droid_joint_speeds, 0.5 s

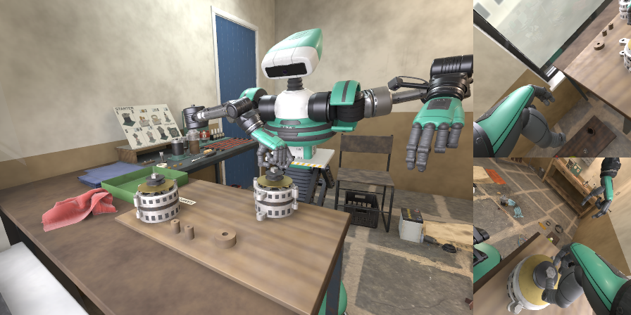R joints 93 29 -80 104 104 -65 -28, 404 68 149, -1 0 -100, -17 99 0, 16, tips 17 25 106, 17 69 108, 6 43 74, -10 41 66, -22 39 59. L joints 75 113 -55 122 104 -59 0, 400 418 221, 1 0 -100, -98 22 -1, 68, tips 15 -5 124, 24 -88 125, 6 -88 125, -10 -40 66, -21 -39 59. Torso joints 224. Base. Camera 1018 360 371, -79 -56 -25, -57 82 -5

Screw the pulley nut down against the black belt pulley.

[0.05, -0.62, 0.00, -0.87, 0.48, -1.04, -1.80, 0.83, 0.000, 0.000, 0.000, 0.000, 0.000, 0.000, 0.000, 0.000, 0.000, 0.000, 0.000, 0.000, 0.000, 0.000, 0.000, 0.00, 0.00, 0.00, 0.00, 0.00, 0.00, 0.00, 0.29, 0.000, 0.000, 0.000, 0.000, 0.000, 0.000, 0.000, 0.000, 0.000, 0.000, 0.000, 0.000, 0.000, 0.000, 0.000, -0.001, 0.000, 0.000, 0.000]
